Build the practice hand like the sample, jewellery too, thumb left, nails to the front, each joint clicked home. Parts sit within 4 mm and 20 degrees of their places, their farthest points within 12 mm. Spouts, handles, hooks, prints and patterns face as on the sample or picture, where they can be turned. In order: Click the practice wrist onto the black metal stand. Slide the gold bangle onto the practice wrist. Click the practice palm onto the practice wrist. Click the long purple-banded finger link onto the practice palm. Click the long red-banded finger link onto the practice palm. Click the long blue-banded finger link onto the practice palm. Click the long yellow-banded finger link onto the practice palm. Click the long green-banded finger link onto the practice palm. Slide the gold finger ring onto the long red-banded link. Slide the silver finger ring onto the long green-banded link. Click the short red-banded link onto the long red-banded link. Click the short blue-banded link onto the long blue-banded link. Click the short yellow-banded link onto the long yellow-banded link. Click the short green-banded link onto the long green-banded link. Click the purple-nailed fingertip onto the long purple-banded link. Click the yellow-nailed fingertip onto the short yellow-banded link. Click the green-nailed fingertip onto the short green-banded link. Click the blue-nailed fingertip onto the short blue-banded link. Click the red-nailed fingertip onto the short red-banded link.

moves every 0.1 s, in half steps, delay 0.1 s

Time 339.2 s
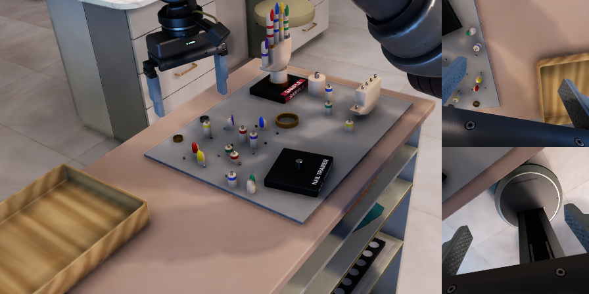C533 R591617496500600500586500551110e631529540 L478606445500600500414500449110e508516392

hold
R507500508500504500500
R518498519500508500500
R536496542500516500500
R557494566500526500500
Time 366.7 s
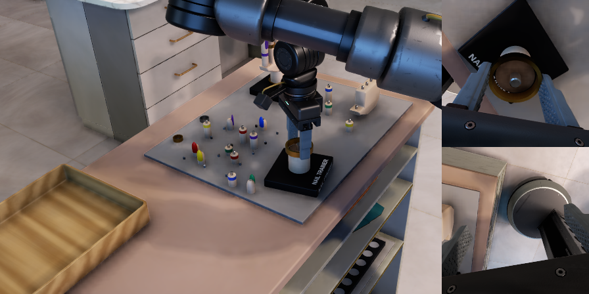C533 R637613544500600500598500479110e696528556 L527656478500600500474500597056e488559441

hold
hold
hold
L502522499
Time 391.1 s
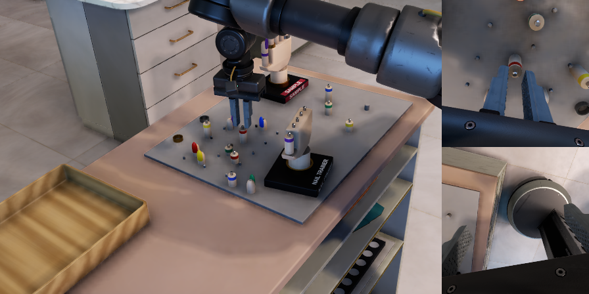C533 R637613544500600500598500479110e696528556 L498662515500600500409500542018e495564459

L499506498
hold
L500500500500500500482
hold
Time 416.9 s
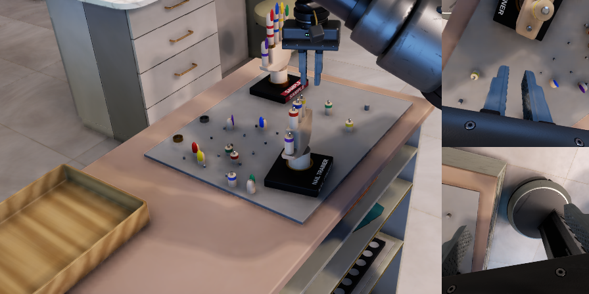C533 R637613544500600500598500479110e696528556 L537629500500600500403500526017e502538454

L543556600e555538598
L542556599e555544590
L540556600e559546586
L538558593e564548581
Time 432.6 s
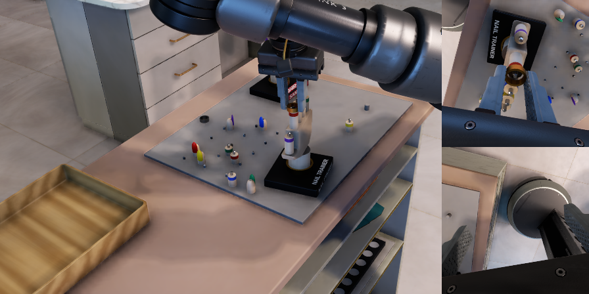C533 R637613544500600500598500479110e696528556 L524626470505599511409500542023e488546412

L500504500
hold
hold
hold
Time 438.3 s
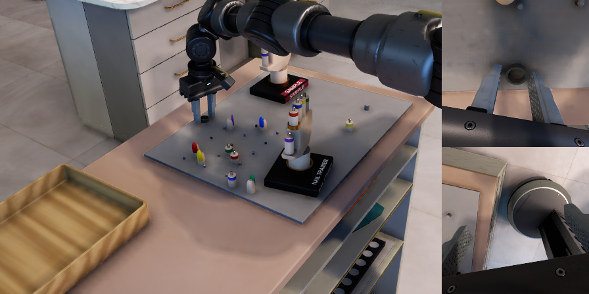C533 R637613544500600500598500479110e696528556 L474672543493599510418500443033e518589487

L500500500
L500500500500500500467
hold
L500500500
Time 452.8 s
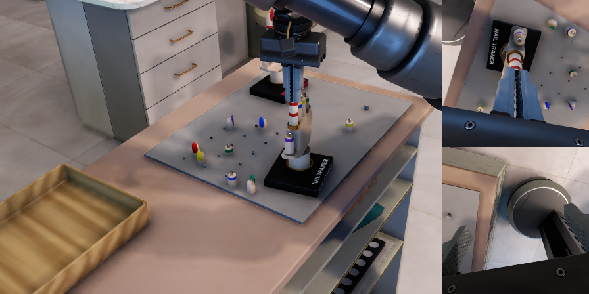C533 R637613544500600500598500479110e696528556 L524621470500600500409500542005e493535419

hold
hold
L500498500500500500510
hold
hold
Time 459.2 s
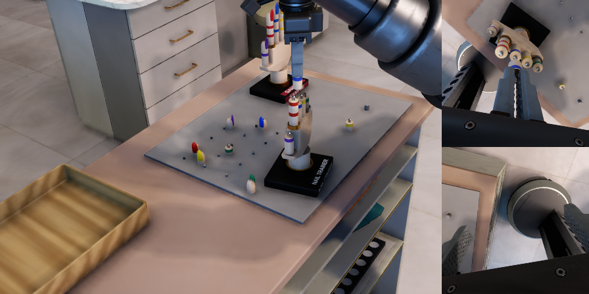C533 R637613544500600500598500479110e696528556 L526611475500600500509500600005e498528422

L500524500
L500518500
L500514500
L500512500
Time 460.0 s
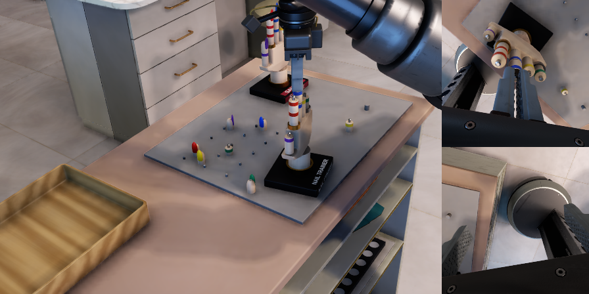C533 R637613544500600500598500479110e696528556 L526619475500600500508500600005e495532424

hold
L498512501e501500502
L496520500
L496526500
L494532501
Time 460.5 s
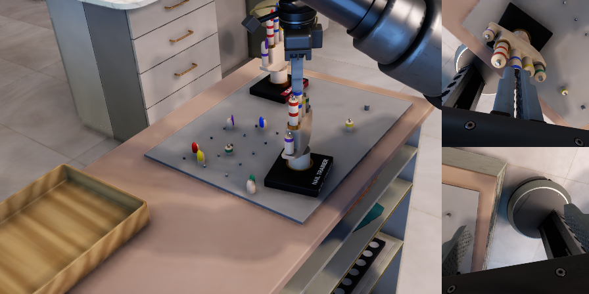C533 R637613544500600500598500479110e696528556 L526619475500600500509500600005e496531424

L494532501
hold
hold
L497516502
L500506500
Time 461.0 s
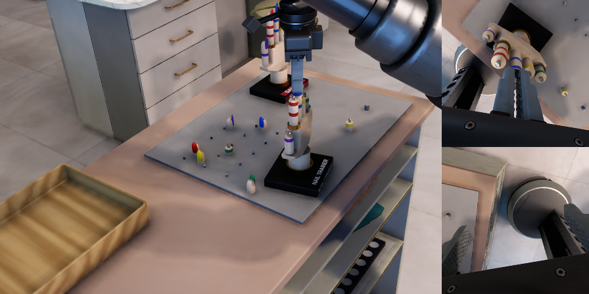C533 R637613544500600500598500479110e696528556 L526619475500600500508500600005e496532424

L500500500
L502498499
hold
hold
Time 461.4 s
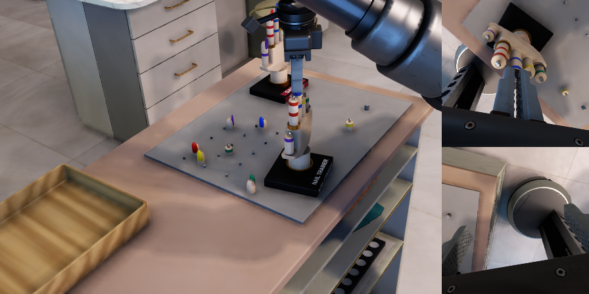C533 R637613544500600500598500479110e696528556 L526619475500600500508500600005e496532424

hold
hold
L502498499500500500510
hold
hold
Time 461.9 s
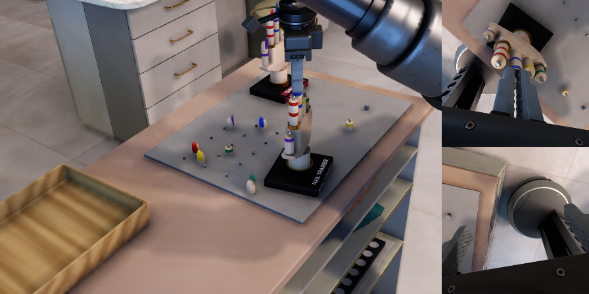C533 R637613544500600500598500479110e696528556 L526619475500600500509500600007e496532424

L500498500
L500492500500502500500
L501478502
L512470516500510500500
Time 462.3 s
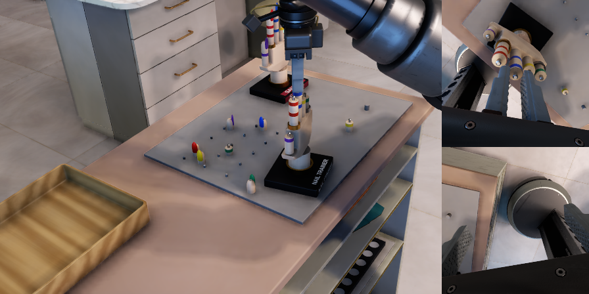C533 R637613544500600500598500479110e696528556 L526618475500600500509500600015e496531424

L532474539500522500500
L554492564500532500503e533474576
L565516580500538500500e539484602
L569534587500542500500e543498616
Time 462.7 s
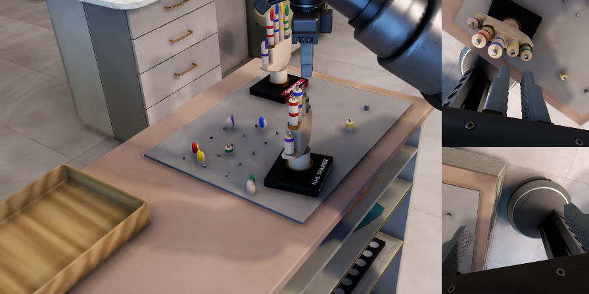C533 R637613544500600500598500479110e696528556 L533614484500600500525500597016e500527431

L568544585500542500500e544512615
L566550582502544499500e547522612
L567558579502544499500e548530609
L562566575502542499500e546538603
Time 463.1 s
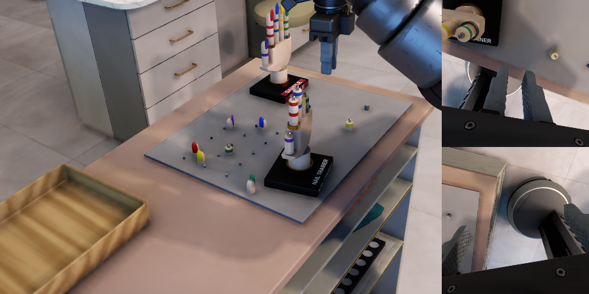C533 R637613544500600500598500479110e696528556 L547623500500600500552501585018e509528454

L558574571502542499500
L551586563502542499500
L543596554502544499500
L531600542502542499500
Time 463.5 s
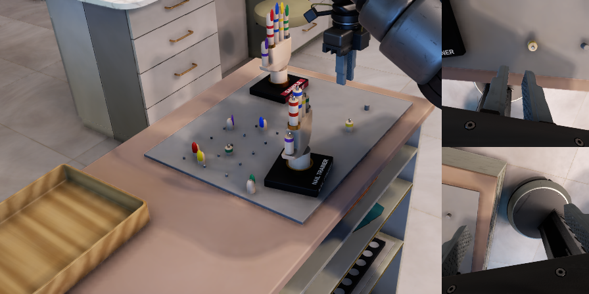C533 R637613544500600500598500479110e696528556 L558638514500600499574500567018e519537474

L522604529501540502500e527570558
L513592518501534502500e521560543
L507568508503524501500e511544526
L501538502502514499500
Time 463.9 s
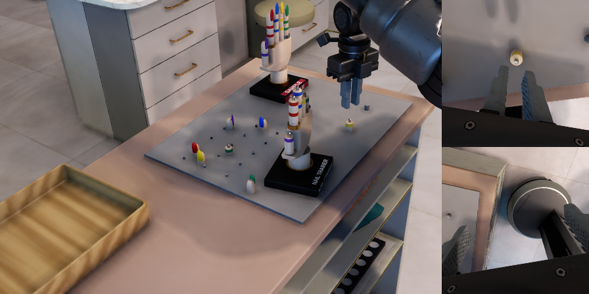C533 R637613544500600500598500479110e696528556 L563657519500600499589501546018e525551486

L500516500
hold
hold
hold
L500512500
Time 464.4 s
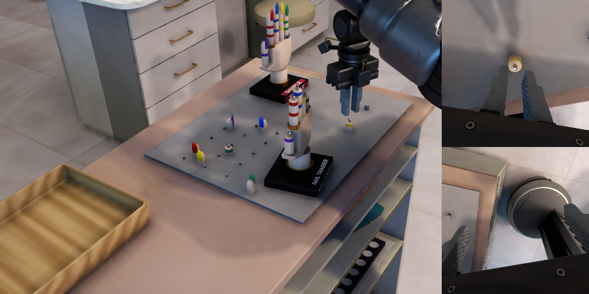C533 R637613544500600500598500479110e696528556 L563660519500600500591500542018e525554487

L499524498
L499532498
L500530500
L501518502
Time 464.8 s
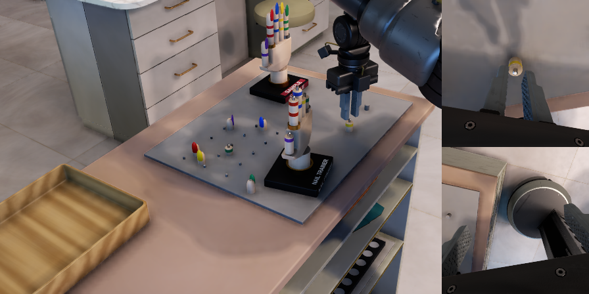C533 R637613544500600500598500479110e696528556 L563664519500600500591500542018e525557488

hold
L500500500
L499500498500500500482
hold
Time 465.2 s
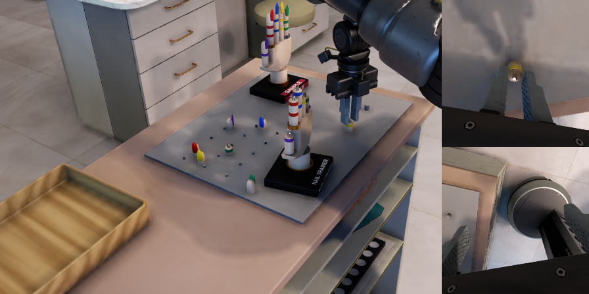C533 R637613544500600500598500479110e696528556 L563667519500600500591500542018e525559489

L500500500
hold
hold
hold
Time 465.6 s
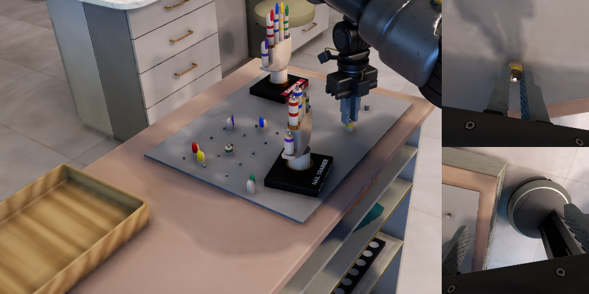C533 R637613544500600500598500479110e696528556 L563667519500600500591500542007e525559489

hold
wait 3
L500484500
L499466498500502500500
L496436498500512500500
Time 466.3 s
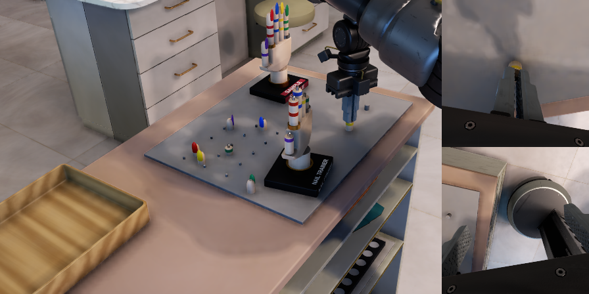C533 R637613544500600500598500479110e696528556 L563665520500600500591500542005e525559489

L492412491500524500500
L483396480500534500500e491410452
L474394467500538500500
L462398455500538500500
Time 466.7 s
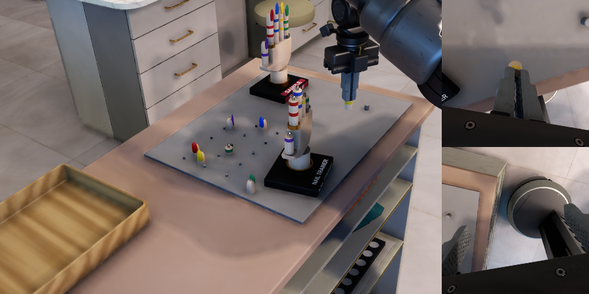C533 R637613544500600500598500479110e696528556 L561648517500600501597500526005e523546483

L454406446498538501500
L445416437498538501500
L439424431497540499500
L436432426499540498500e458452393
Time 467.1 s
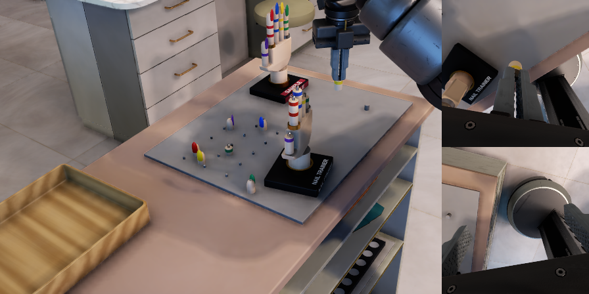C533 R637613544500600500598500479110e696528556 L551629506500600501600500500005e517531467

L434440423500538500500
L433448421500538500500
L435454425498536501500
L443464434498530501500e462506411
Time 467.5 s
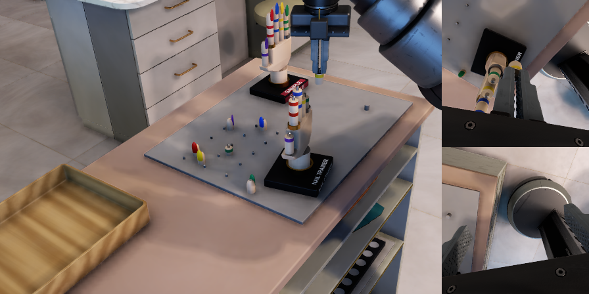C533 R637613544500600500598500479110e696528556 L538618491500600501596500473005e508523444

L453472447498524501500e467514429
L467482464498518501500
L479488480498512501500
L492494491
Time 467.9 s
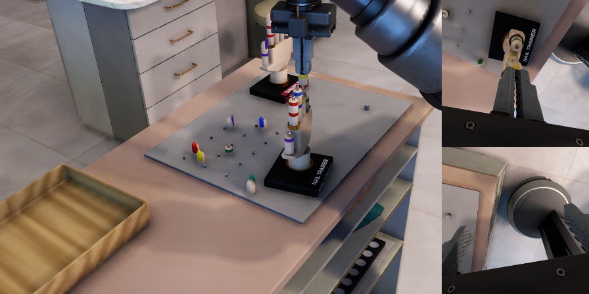C533 R636613544500600500598500479110e696528556 L530613481500600500591500459005e502524429

L498498497
hold
hold
hold
L500516500
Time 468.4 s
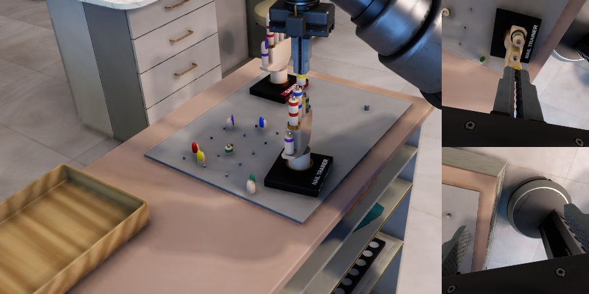C533 R637613544500600500598500479110e696528556 L529612480500600500590500457005e501524427

L501530502
L501532502
L500522500
L500516500
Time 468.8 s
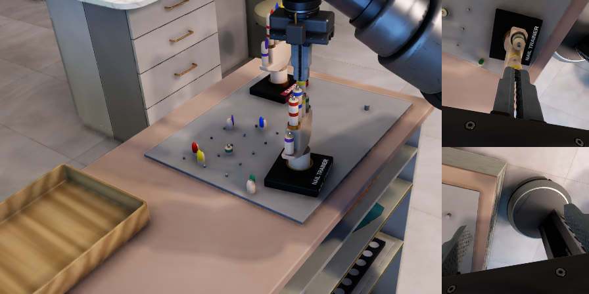C533 R637613544500600500598500479110e696528556 L529616481500600500590500457005e500527429

L500512500
L500512500
L500512500
L500510500
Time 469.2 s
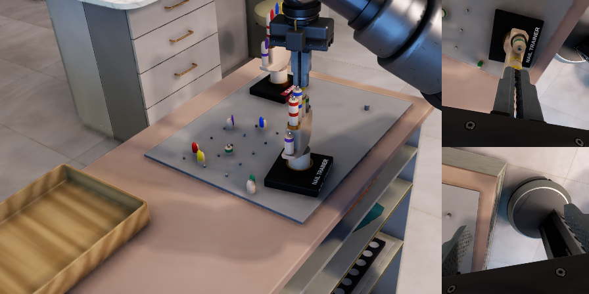C533 R637613544500600500598500479110e696528556 L529619481500600500590500457005e499528431

hold
hold
hold
L498512501
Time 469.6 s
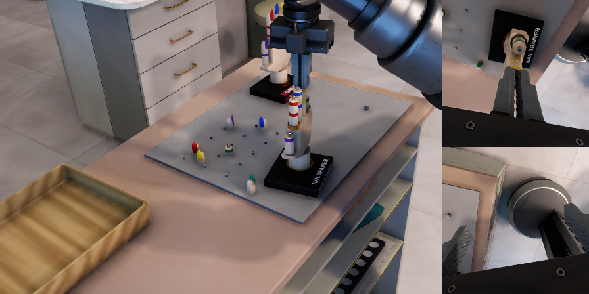C533 R637613544500600500598500479110e696528556 L529620481500600500590500457005e499529431

L497520502
L496526500
L494530501
L494532501
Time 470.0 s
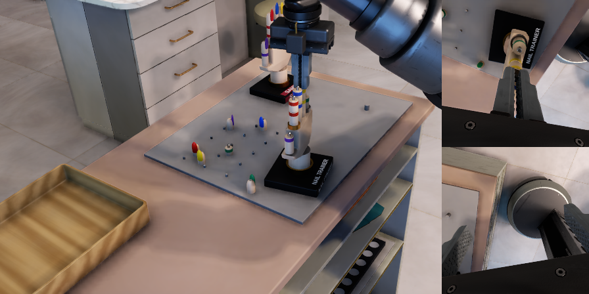C533 R637613544500600500598500479110e696528556 L529620481499600500590501457005e499529431

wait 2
L497516499
L499506498
L500500500
L502498499
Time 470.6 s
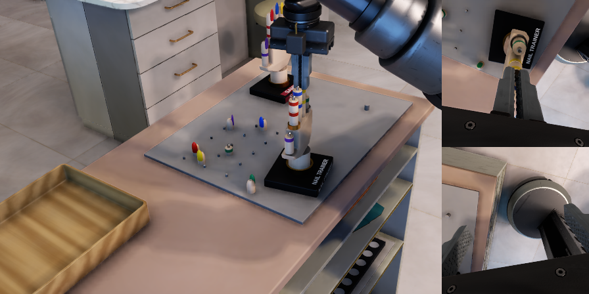C533 R637613544500600500598500479110e696528556 L529621481500600500590501457005e498530431

hold
hold
hold
hold
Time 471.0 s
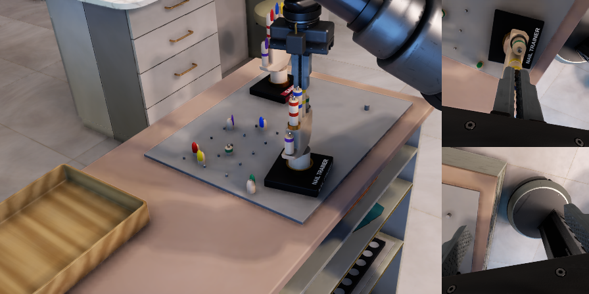C533 R637613544500600500598500479110e696528556 L529621481500600500590500457005e499529431

L500498500500500500510
hold
hold
L502498499
L500492500
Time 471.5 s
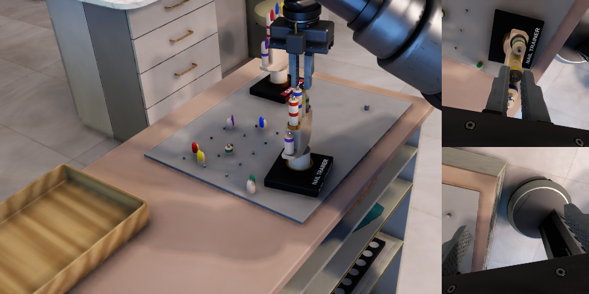C533 R637613544500600500598500479110e696528556 L529620481500600500590500457015e499529431

L500478500e508484490
L498464501e513476483
L495452503e514474480
L479466512e505488488
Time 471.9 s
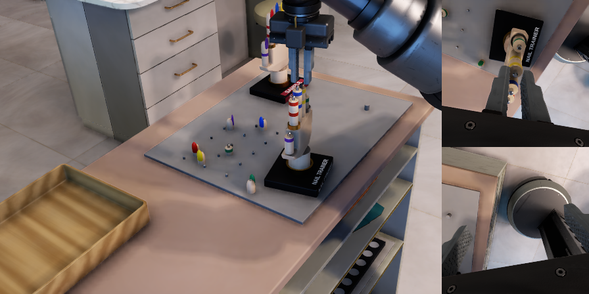C533 R637613544500600500598500479110e696528556 L529617481500600500590500457015e500527429

L456500524e493508504
L434538534499500498503e483530519
L420558545e479540528
L414566548
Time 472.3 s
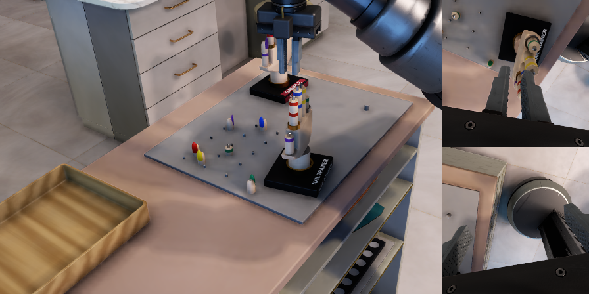C533 R637613544500600500598500479110e696528556 L522615485500600500590500457017e499527429

L416568547e474558538
L419572543e472568540
L423580543e477570539
L428588540e477578536
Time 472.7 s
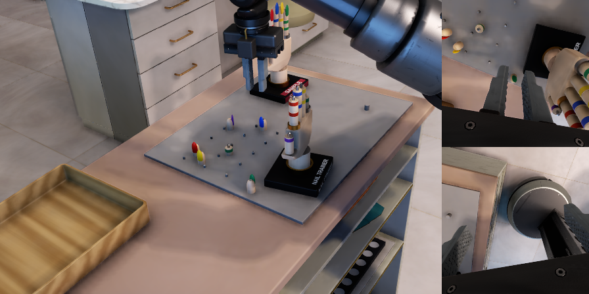C533 R637613544500600500598500479110e696528556 L505628494501600500590499457018e495538437

L437596535e480578537
L449600528e481584534
L464602521e484584528
L478590513
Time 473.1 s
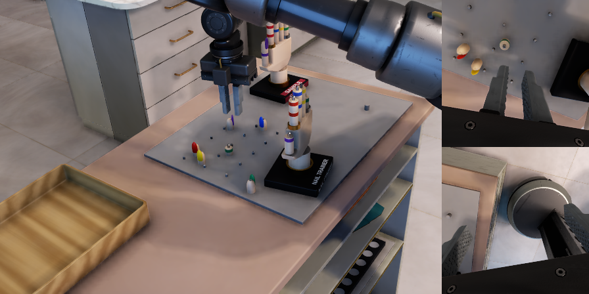C533 R636613544500600500598500479110e696528556 L493646501501600499590499457018e491553444

L488566507
L498536504
hold
hold
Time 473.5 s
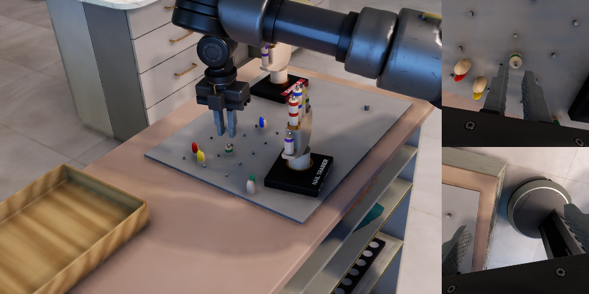C533 R636613544500600500598500479110e696528556 L489660503501600500590499457018e489564447

L500500500
hold
L500504500
L502514499
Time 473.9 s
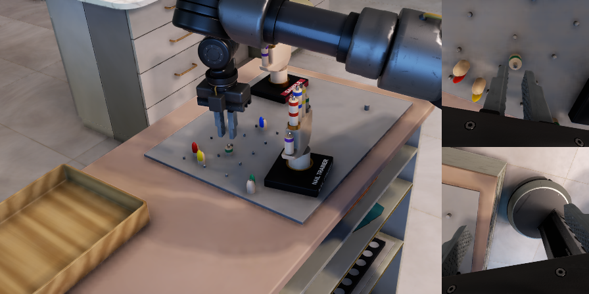C533 R637613544500600500598500479110e696528556 L489660503500600500590500457018e489564447

L503528501
L501536502
L500536500
L500524500
